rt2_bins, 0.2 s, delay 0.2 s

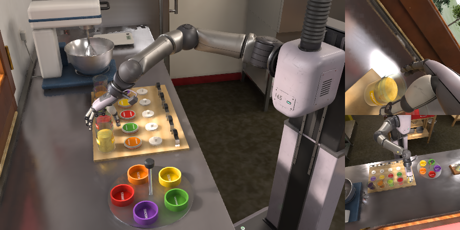R 639 -272 976, 0 0 -100, 94 -35 0, 76, tips 13 -5 104, 20 83 105, 5 84 105, -9 34 56. Base. Camera 964 690 1658, -44 -72 -55, -85 52 0

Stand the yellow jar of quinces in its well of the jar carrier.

0 128 128 125 128 128 128 39 128 125 127 128 128 128 128 128 128 129 128 129 128 128 128
